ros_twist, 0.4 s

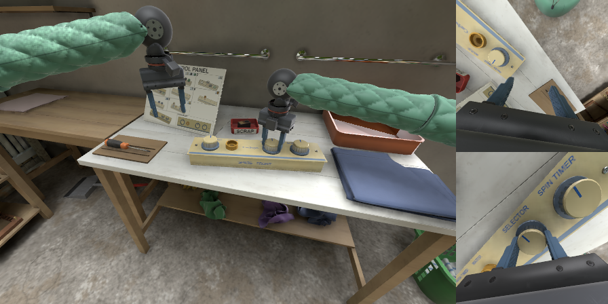R 711 -109 76, 0 0 -100, -54 -84 0, 50. L 665 227 214, 0 0 -100, -47 88 0, 72. Base. Camera 147 8 440, 81 6 -58, 8 -100 0

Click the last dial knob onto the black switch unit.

right_twist: {linear: {x: 0.003, y: 0.001, z: 0.026}, angular: {x: 0.00, y: 0.00, z: 0.00}}
right_gripper: {position: 0.040}
left_twist: {linear: {x: 0.003, y: 0.000, z: -0.002}, angular: {x: 0.00, y: 0.00, z: 0.00}}
left_gripper: {position: 0.072}
cmd_vel: {linear: {x: 0.000, y: 0.000}, angular: {z: 0.000}}
